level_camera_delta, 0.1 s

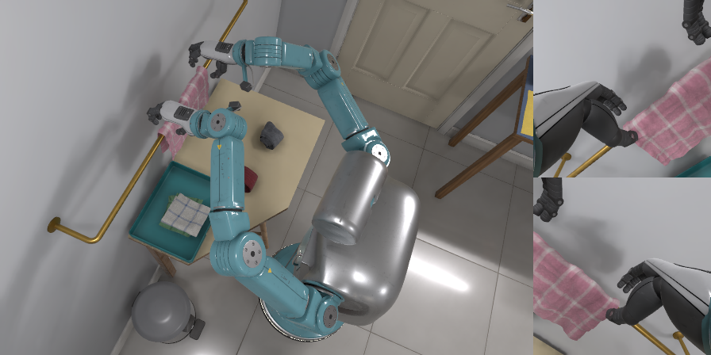R -87 917 723, -35 92 15, -86 -38 35, 46, tips 15 16 124, 21 77 126, 4 77 125. L -164 917 538, -35 93 15, 85 38 -35, 45, tips 15 -17 124, 21 -77 125, 4 -77 126. Base. Camera 2213, 9 91 40, 100 -10 0

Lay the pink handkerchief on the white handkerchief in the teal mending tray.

R494512501499500498501t500500500i500500500m500500500 L495512501499500498501t500500500i500500500m500500500 B500500500
